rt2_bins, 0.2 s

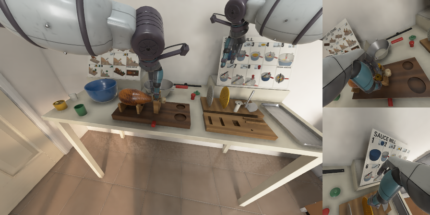R 889 -368 243, -1 -1 -100, 64 -77 1, 59, tips 21 4 153, 21 112 155, 9 54 93. L 703 25 158, 0 -2 -100, -99 -15 0, 34, tips 21 -31 153, 34 -85 154, 9 -85 154. Base. Head 0 36. Camera 265 0 394, 80 0 -59, 0 -100 0

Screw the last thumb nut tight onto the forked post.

0 128 128 128 128 128 128 129 128 128 128 128 128 128 128 128 128 129 127 126 127 128 207 183 128 128 128 128 128 128 128 128 128 128 128 128 128 128
